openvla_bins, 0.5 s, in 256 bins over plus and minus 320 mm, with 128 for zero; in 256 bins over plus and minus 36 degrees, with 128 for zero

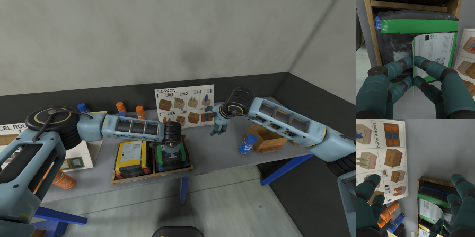R 169 13 577, -10 29 95, 16 95 -27, 105, tips 19 -61 131, 19 61 131, -19 62 131, -19 -61 131. L -35 151 605, -6 45 89, -17 -88 44, 0, tips 19 3 130, 19 -8 131, -19 -8 131, -19 3 130. Base. Head 0 44. Camera 1532, 0 -72 -70

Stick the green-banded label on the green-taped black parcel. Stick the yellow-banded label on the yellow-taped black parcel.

128 128 128 128 128 128 241 128 128 128 128 128 128 128 128 128 128 128 128 128 129 129 124 128 128 0 128 128 128 128 128 128 128 128 128 128 128 128 128 128 128 128 128
